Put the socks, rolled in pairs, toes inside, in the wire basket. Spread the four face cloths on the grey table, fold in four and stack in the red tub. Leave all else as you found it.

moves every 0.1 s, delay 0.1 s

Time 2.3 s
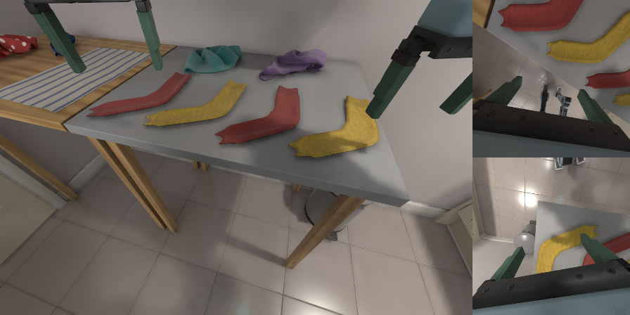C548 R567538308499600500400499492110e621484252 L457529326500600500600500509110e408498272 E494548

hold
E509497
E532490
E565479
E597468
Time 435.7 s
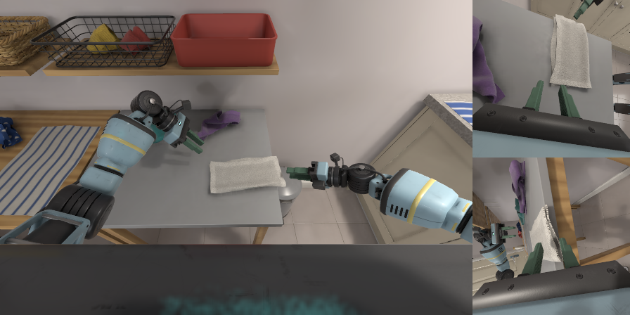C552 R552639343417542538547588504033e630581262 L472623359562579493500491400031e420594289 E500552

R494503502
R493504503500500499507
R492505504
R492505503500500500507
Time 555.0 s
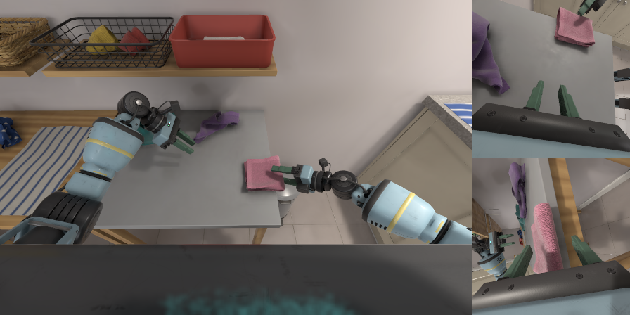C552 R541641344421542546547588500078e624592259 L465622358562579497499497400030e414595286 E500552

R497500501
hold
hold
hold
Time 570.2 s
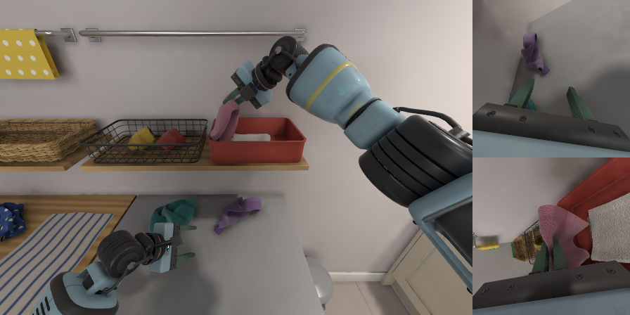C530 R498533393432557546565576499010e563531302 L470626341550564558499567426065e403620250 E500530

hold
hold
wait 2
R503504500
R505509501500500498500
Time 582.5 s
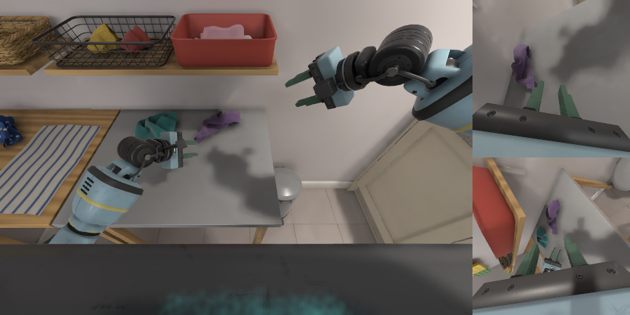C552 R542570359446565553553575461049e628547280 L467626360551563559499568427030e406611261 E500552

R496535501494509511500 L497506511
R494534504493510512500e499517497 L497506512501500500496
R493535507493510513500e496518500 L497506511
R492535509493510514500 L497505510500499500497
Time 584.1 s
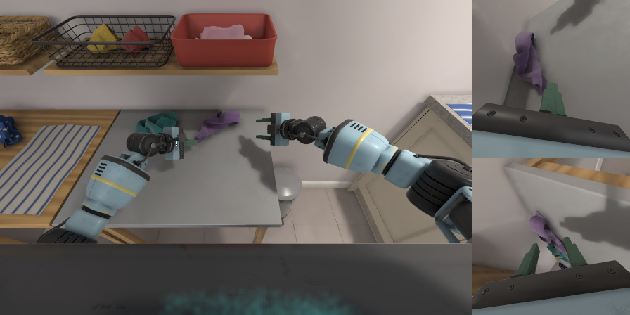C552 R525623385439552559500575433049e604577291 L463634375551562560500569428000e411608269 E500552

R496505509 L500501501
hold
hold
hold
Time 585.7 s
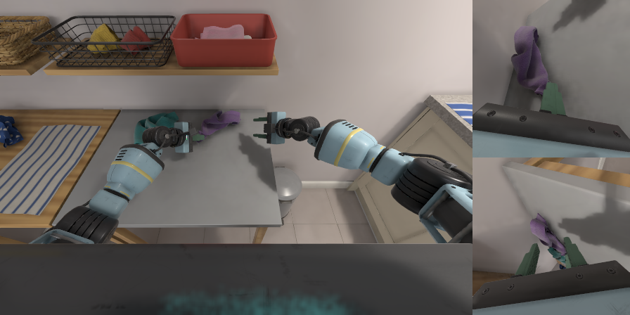C552 R524625388439552559499575433049e598579293 L468640388551562560499570428000e420603280 E500552

L499500500
hold
R500501500
hold
hold
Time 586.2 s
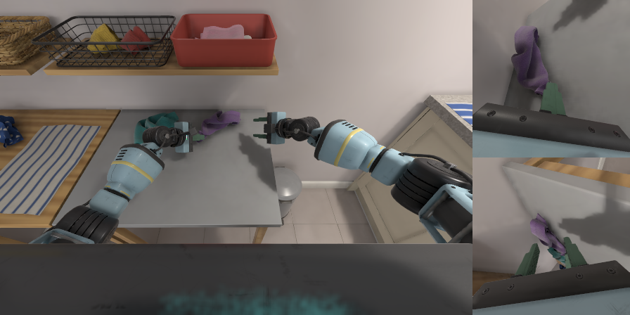C552 R524625388439552559499575433049e598579293 L468640388550562560499570428000e421603280 E500552

L500501500
hold
L500502500
L500502500
L500502500499500500500
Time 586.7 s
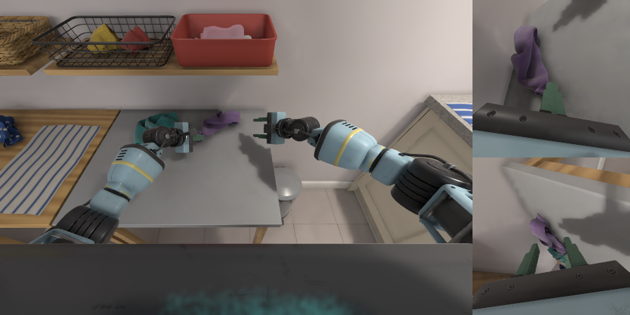C552 R524625388439552559499575433049e598579293 L468640388550562560499570428000e421603280 E500552

L500503501
L500503501
L500503500
L500504500
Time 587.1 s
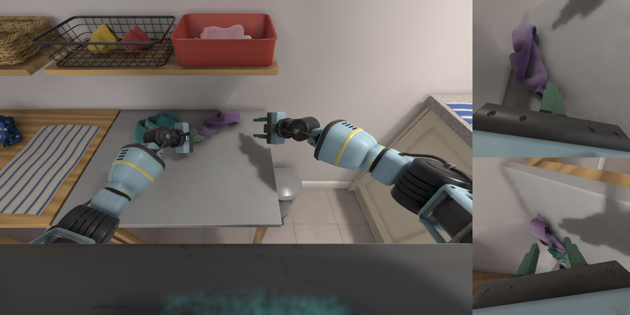C552 R524625388439552559499575433049e598579293 L468641388550563559499569428000e421603281 E500552

L500500500
hold
hold
hold
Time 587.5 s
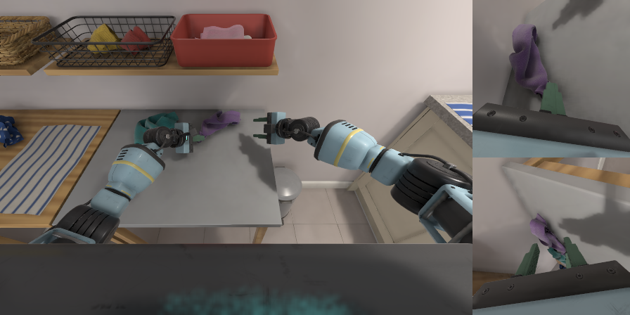C552 R524625388439552559499575433049e598579293 L468641388550563559499569428000e421603281 E500552

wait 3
L500501499
L500501498
L500501496
L500501494
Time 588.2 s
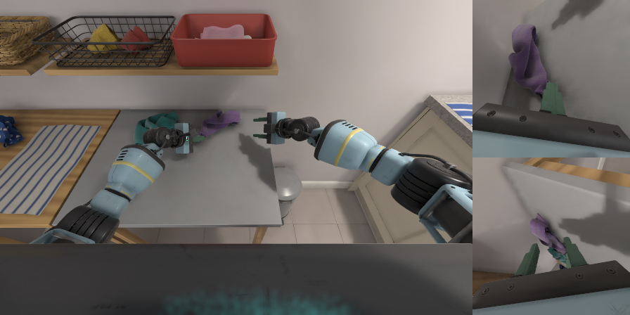C552 R524625389439552559499575433049e598579293 L468641388550563560499569428000e421603280 E500552

L499501492
L499501490
L500501488
L500501486
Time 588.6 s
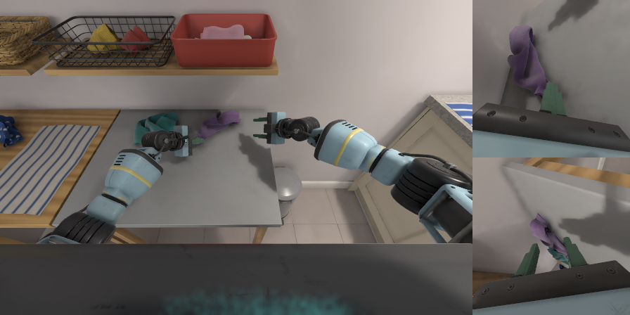C552 R524625388439552559499575433049e598579293 L467641384550563560499569428000e419605277 E500552

L499501484
L499501483
L499501482
L499501480
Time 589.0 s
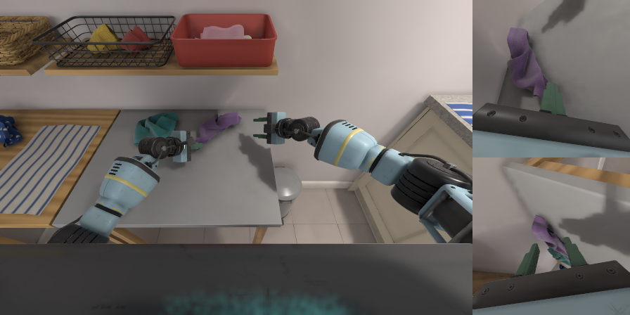C552 R524625388439552559499575433049e598579293 L467641377550563560499569428000e416608272 E500552

L500501479
L500501478
L499501477
L499501476
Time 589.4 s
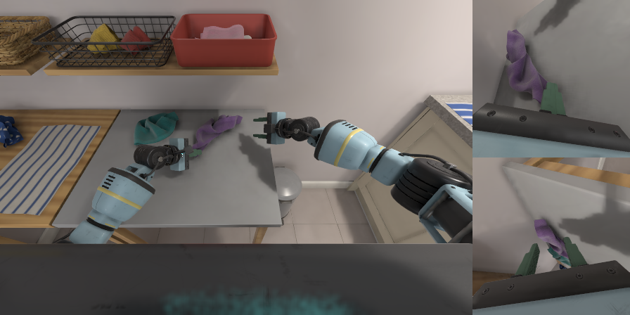C552 R524625388439552559499575433049e598579293 L467641368550563560499569428000e412612264 E500552

L499501476
L499501475
L499502474
L499501474
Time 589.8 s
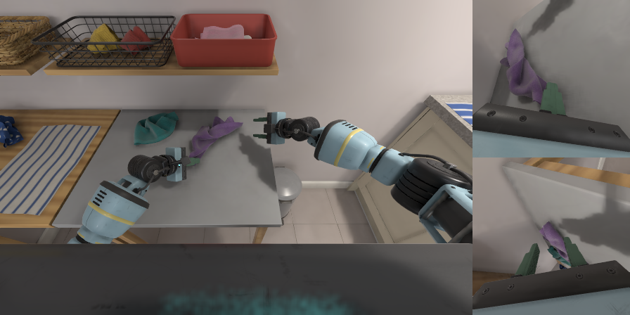C552 R524625388439552559499575433049e598579293 L466641357550563560499569428000e408614255 E500552

L499501474
L500502474
L499501474
L499501474
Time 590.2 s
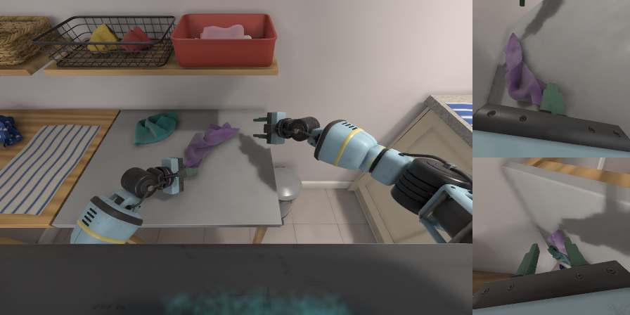C552 R524625388439552559499575433049e598579293 L466641346550562560499569428000e405616245 E500552

L499501474
L499502474
L499502475
L499501475
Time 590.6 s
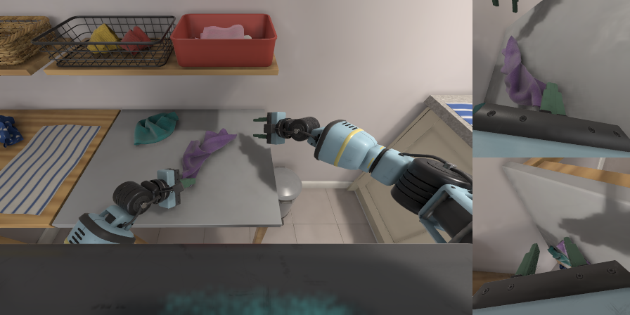C552 R524625388439552559499575433049e598579293 L465641334550562560499569428000e402617235 E500552

L499501476
L500502477
L500501478
L499501479
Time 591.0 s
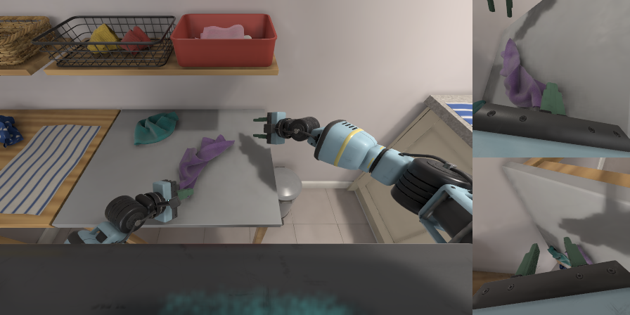C552 R524625388439552559499575433049e598579293 L465641324550562560499569428000e400616225 E500552

L499502480
L499501481
L499501483
L500502485
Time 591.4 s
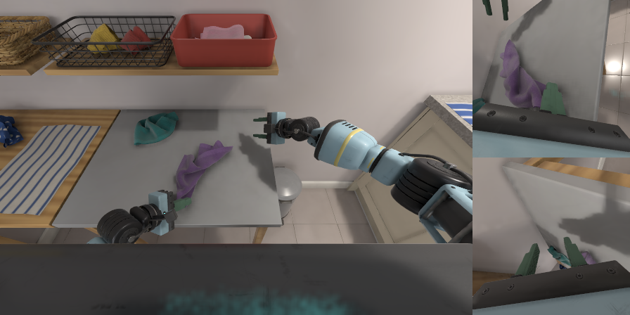C552 R524625388439552559499575433049e598579293 L464641316550563559499569428000e399615217 E500552

L500501486
L500501487
L500501490
L499501492
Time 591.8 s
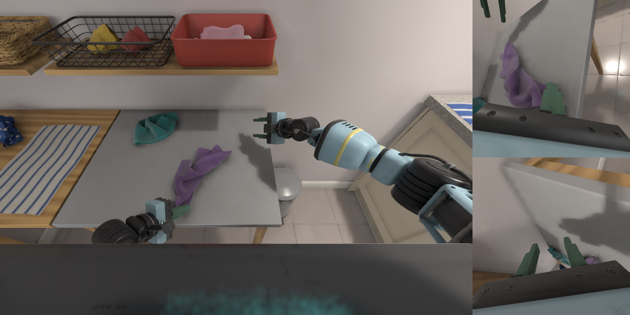C552 R524625388439552559499575433049e598579293 L464641310551563559499569428000e398613211 E500552

L499501494
L500501496
hold
hold
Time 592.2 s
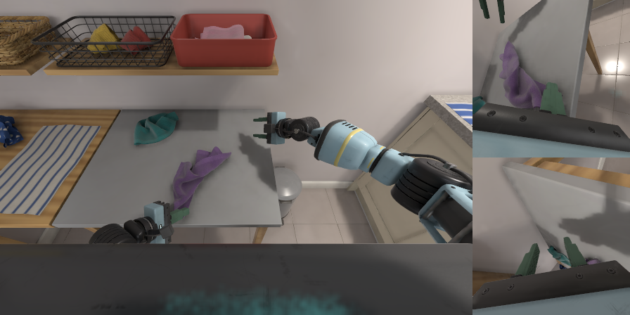C552 R524625388439552559499575433049e598579293 L464641308551563559499569428000e398612208 E500552

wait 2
L501501500
L502502500498500499500
L505501499497500499500
L507501499496500500500
L509502500495499499500
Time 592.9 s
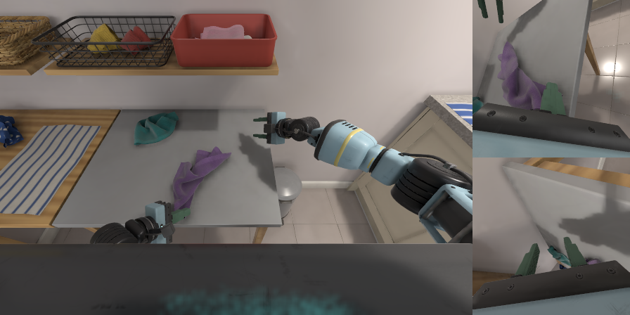C552 R524625389439552559499575433049e598579293 L465641307551564558500567426000e398613209 E500552

L511502500494499499500
L512501499494500499500
L514502499493500499500
L515502499492499499500
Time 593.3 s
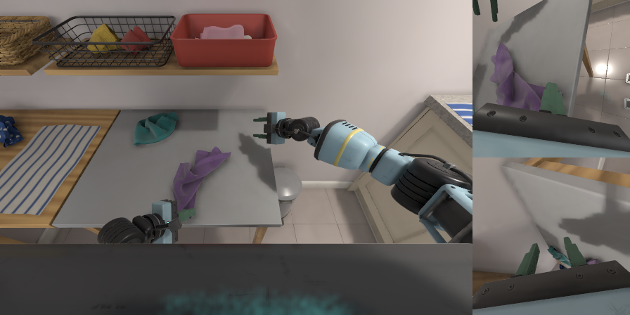C552 R524625388439552559499575433049e598579293 L470641307551568553501561421000e403616211 E500552

L516501499492499499500
L517501499492499499500
L518502499491499498500
L518501499492500498500
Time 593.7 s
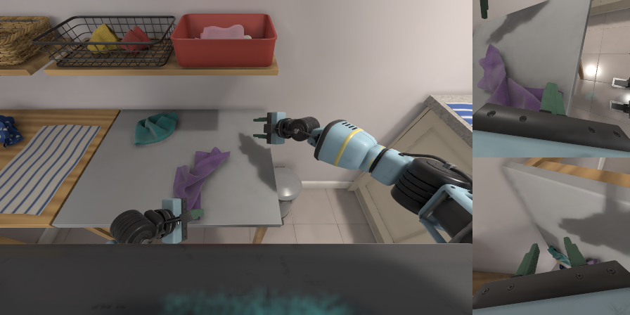C552 R524625388439552559499575433049e598579293 L476641307552573545504551414000e409620216 E500552

L517501499492500499500
L517501499492499499500
L517501499493499499500
L516500499495499499500
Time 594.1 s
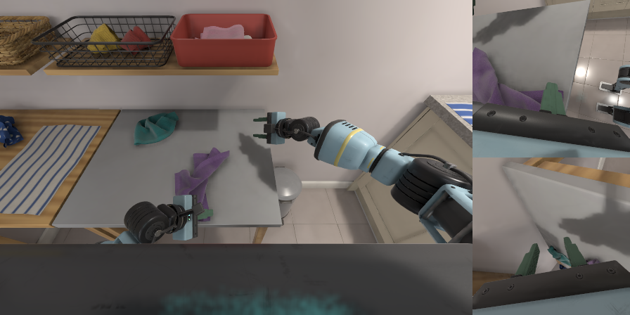C552 R524625388439552559499575433049e598579293 L484642306553576537505541409000e416622222 E500552

L516500499496500499500
L517500499495500499500
L518500499495500500500
L519501498496500500500
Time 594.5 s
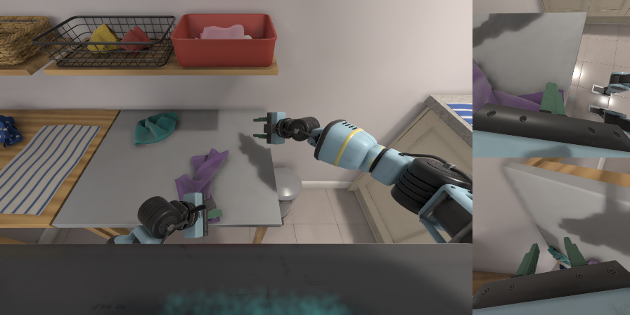C552 R524625388439552559499575433049e598579293 L491642305553579532506534406000e423624225 E500552

L520501498496499499500
L521500498496499499500
L522500498496499499500
L522500498496500499500
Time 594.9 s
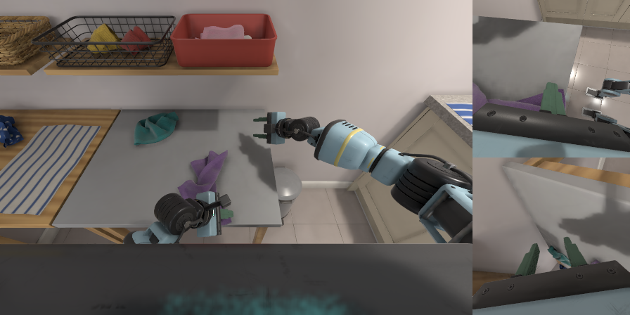C552 R524625389439552559499575434049e598579293 L500642304553580528508528404000e431625228 E500552

L522499498496500499500
L521500497496500500500
L520501497496499500500
L518501497497499499500
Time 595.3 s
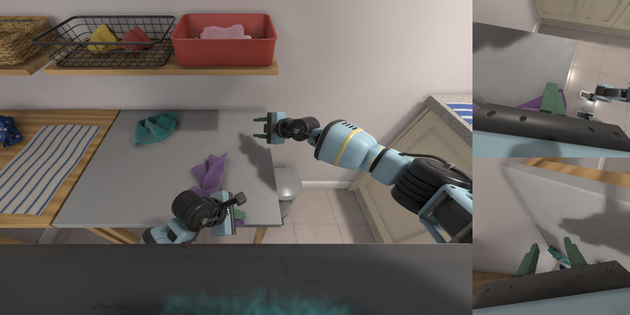C552 R524625388439552559499575433049e598579293 L510642303554581523508522403000e439626231 E500552

L517501497498500499500
L514502497498500500500
L512502498498500500500
L509501498498500500500
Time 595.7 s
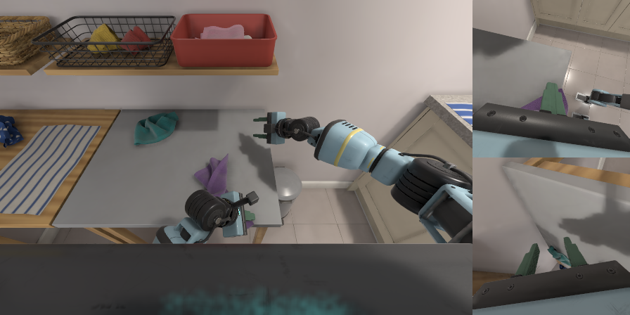C552 R524625389439552559499575434049e598579293 L517642302554581520509518402000e445626232 E500552

L506501499
hold
hold
hold
R501500497 L501494499e494500506
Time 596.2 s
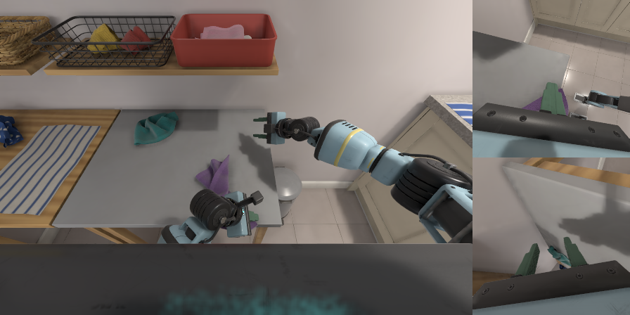C552 R524625388439552559499575433049e598579293 L519642302554582519509517402000e447625233 E500552

R503499493500500500503 L502486498e491499513
R506498487 L502480498e496499512
R507498481501500500500 L500479498e501499509
R510499475 L496480498e494499511
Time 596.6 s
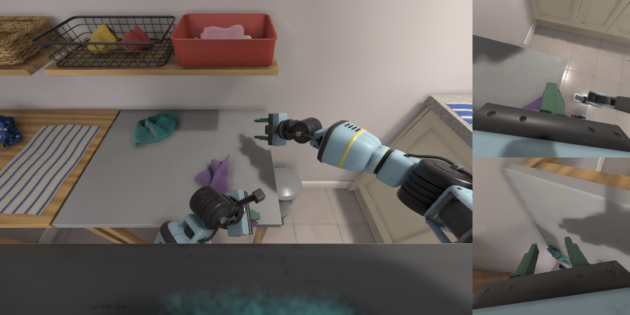C552 R525625385439552559500575434052e602578291 L519637301554582519509517402000e445625236 E500552

R511498470501500500500 L491483498502501500500e484499513
R512497467 L482485499503502500500e479499508
R513498464501500501500 L474486499504502500500e477500501
R513497463502500501500 L468486499505503500500
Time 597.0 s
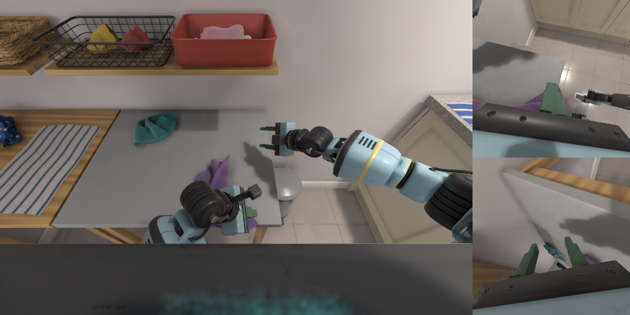C552 R530624372439552560500576434052e613580283 L515629300554581521508520402000e440625241 E500552

R512499460 L464488499506503500500
R511497460501500500500e523505469 L461488500507503500500
R511498460502500500503e521502470 L460490500506503500500
R509498461 L461493500506503500500
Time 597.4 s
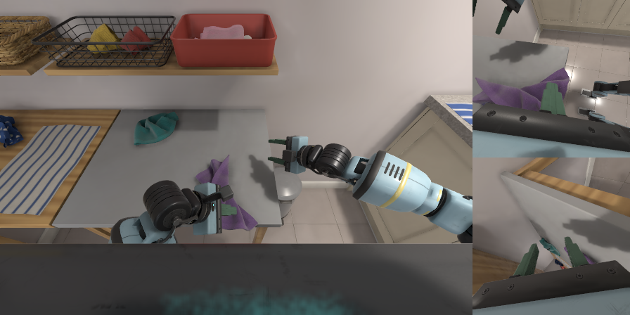C552 R535623355439550561499577436052e624583269 L499623300556579526504529404000e426624239 E500552

R507498463501500500500 L463495500507503501500
R504499465501500500500e509512467 L466498501507502501500
R501500467502500501500e504517465 L467500502506501500500
R500502466e502518464 L466502502507500500500
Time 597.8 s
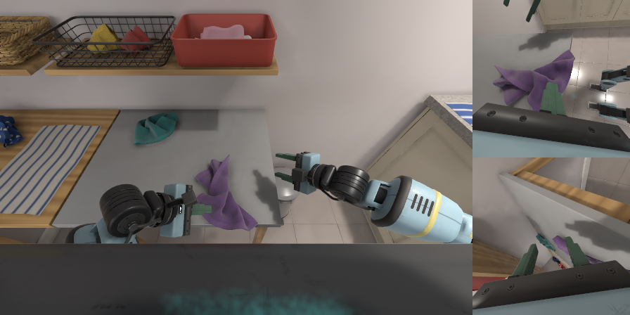C552 R538622338439549563499578438055e630586255 L483621300556576531499538408000e411621233 E500552

R498503465502500500504e499518462 L465504503508500500500
R496505463503500500500e496519459 L464505503509500500500
R495506461e493519455 L462505503509500500500
R494509461502500500500e489519453 L463507503508500500500
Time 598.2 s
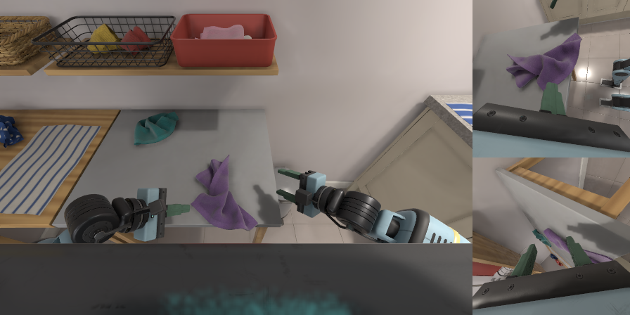C552 R537624322439547564499580441059e630594238 L467622302557572540499549413000e398615221 E500552

R494509462503500500503e486517450 L464507504509500501500
R494509464502501500500e485513452 L468507504508499501500
R494508467502501500500e483510453 L470506503507499500500
R495508471502500500500e481508456 L474505503507500500500
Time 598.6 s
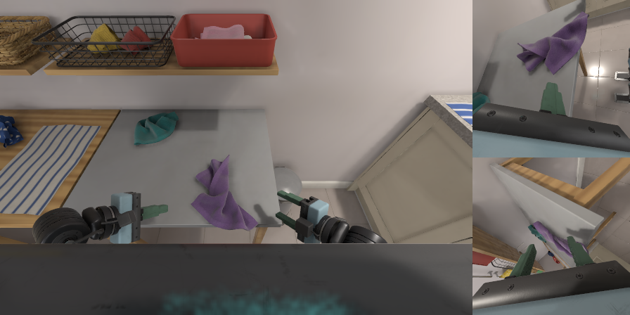C552 R534628305439545566499582443062e624601217 L451625303557567549499560420000e389606208 E500552

R496507476501500500504e483504463 L479505502506500500500
R496505483501500500500e487502474 L485504502
R497503490 L491502502502500500500
R499503495 L496502501
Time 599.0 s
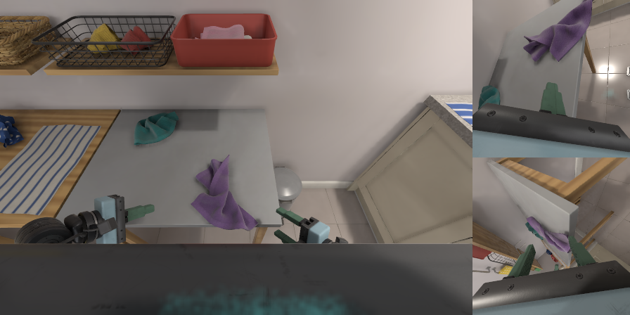C552 R532630295439543567499584445066e617603201 L442626304557562554499566425000e385601202 E500552

hold
hold
R498502500 L504501497498499501522
R495505500e489506495 L509503495496499501540
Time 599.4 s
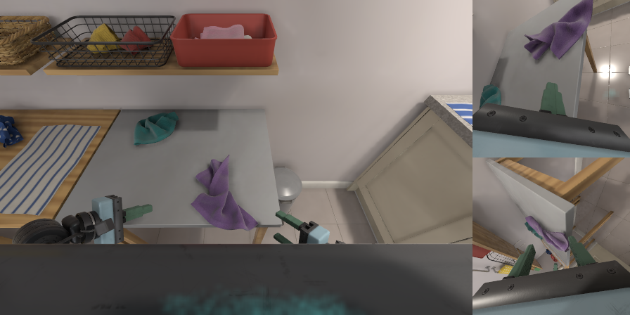C552 R532631293439543567499584445066e616603199 L441627304557561555499567426000e385601201 E500552

R492508501e482510492 L516505491493499501540
R489510501e479512492 L521507488490499502540
R487513500e476513492 L525509487489499503540
R485514500e474513492 L528510487489498503540
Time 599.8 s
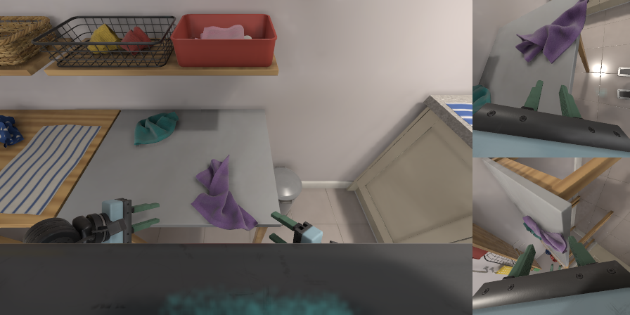C552 R528634294439543567499584445066e610607196 L447629301555568549499559419041e388604204 E500552

R484515500e473512493 L528510487490498502533
R483514501e473511493 L527510489492499501532
R484514501e474509494 L524510494494500501500
R486512501500501499500e476507494 L520510500497500501504
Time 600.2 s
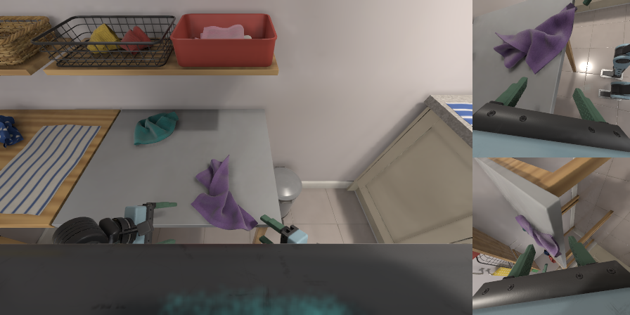C552 R521641294439543567499584445066e598612193 L459634295551576539499546411098e395611208 E500552

R487510502e476507495 L520513507
R487509503500500500500e476507496 L520515513
R488508505e476507499 L518514517
R488507507e477506501 L516513518500500500504
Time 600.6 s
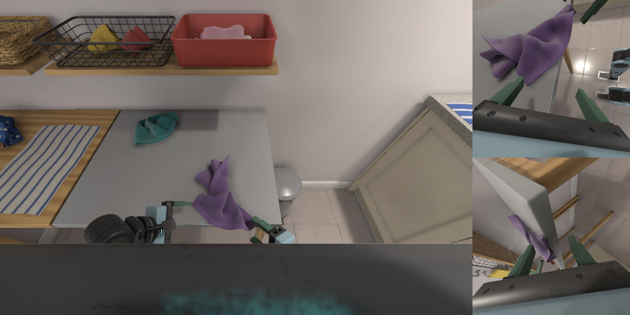C552 R515645295439543567499584446066e587615191 L468639298550578537499544410102e403616213 E500552

R490505507e484505503 L512511515
R494503505 L508507510
R497502502 L504504505
hold
